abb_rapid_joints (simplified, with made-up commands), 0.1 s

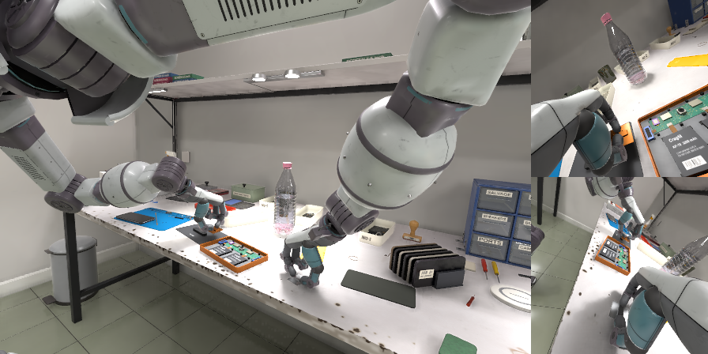R joints 6 101 -24 117 -40 19 95, 449 -434 0, 2 2 -100, 49 87 3, 10, tips 24 36 133, 26 80 135, 9 54 93. L joints 64 27 -73 127 1 -90 68, 542 -84 35, 15 -5 -99, -97 19 -15, 0, tips 24 -45 133, 27 -71 136, 9 -56 79. Torso joints 430. Base. Camera -151 -627 362, 88 45 -16, 46 -89 4
T_ROB_R: MoveAbsJ [5.7,101.2,-23.9,117.1,-40.4,18.8,95.2], v10, fine, tool0;
T_ROB_R: g_MoveTo 10.4;
T_ROB_R: Set_thumb [24.0,36.2,133.1];
T_ROB_R: Set_index [26.2,79.6,134.9];
T_ROB_R: Set_middle [8.9,54.4,92.8];
T_ROB_L: MoveAbsJ [64.3,26.8,-73.1,127.1,1.4,-90.3,67.7], v10, fine, tool0;
T_ROB_L: g_MoveTo 0.0;
T_ROB_L: Set_thumb [24.2,-45.1,132.9];
T_ROB_L: Set_index [26.9,-71.4,135.8];
T_ROB_L: Set_middle [8.7,-56.2,78.7];
Set_torso [429.6];
Set_base [0.0,0.0,0.0];

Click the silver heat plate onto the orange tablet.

T_ROB_R: MoveAbsJ [5.1,100.9,-23.6,116.8,-40.8,18.8,95.2], v30, fine, tool0;
T_ROB_R: g_MoveTo 10.9;
T_ROB_R: Set_thumb [24.1,35.9,133.0];
T_ROB_R: Set_index [25.1,81.4,135.8];
T_ROB_R: Set_middle [8.9,54.4,92.9];
T_ROB_L: MoveAbsJ [64.3,26.7,-73.1,127.1,1.5,-90.4,67.7], v10, fine, tool0;
T_ROB_L: Set_thumb [24.4,-51.2,129.6];
T_ROB_L: Set_index [27.9,-66.0,132.8];
T_ROB_L: Set_middle [8.8,-56.3,78.7];
Set_base [0.0,-0.1,0.0];
